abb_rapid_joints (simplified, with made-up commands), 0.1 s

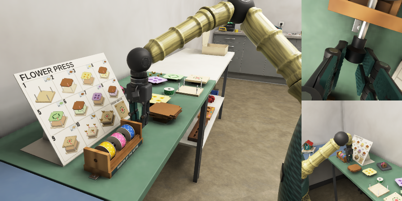R joints 134 24 51 106 127 66 -33, 688 -36 51, -1 0 -100, 100 5 -1, 25. Torso joints 438. Camera 293 669 447, 41 -84 -36, -89 -45 2
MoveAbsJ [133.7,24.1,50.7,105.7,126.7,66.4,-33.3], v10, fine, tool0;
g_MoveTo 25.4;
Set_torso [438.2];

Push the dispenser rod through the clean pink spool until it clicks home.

MoveAbsJ [133.6,24.0,50.8,105.7,126.7,66.3,-33.2], v10, fine, tool0;
g_MoveTo 0.2;
